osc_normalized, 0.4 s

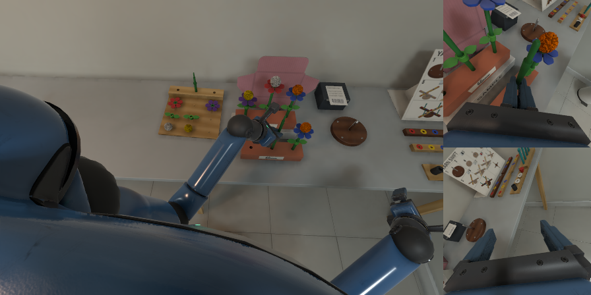R 454 -432 961, 71 -41 -58, -65 -70 -30, 94. L 559 5 956, 57 -47 -67, -64 -77 0, 8. Base. Camera 92 25 1604, 45 19 -87, 39 -92 0

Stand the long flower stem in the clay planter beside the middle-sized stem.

[0.000, 0.000, 0.000, 0.000, 0.000, 0.000, -1.00, 0.006, -0.004, -0.076, 0.000, 0.000, 0.000, 1.00, 0.000, 0.000, 0.000]
